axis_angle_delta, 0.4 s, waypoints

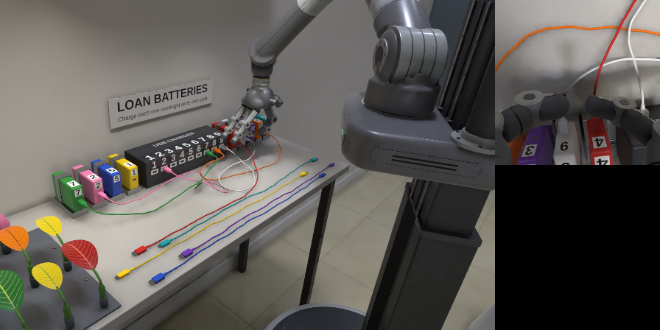R 420 -375 97, -2 4 -100, 63 78 2, 15, tips 0 -20 158, 30 125 157, 0 17 160, -30 122 160. Base. Camera 223 848 608, 16 -88 -46, -97 -22 8

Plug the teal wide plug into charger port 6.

position: -6.4 -1.7 -0.1; rotation: 0.01 -0.03 -1.00 28.7; gripper: 1.4; thumb: 0.0 0.0 0.0; index: 0.0 0.0 0.1; middle: 0.0 0.0 0.0; ring: 0.0 0.3 -0.3
base: 0.0 0.0 0.0
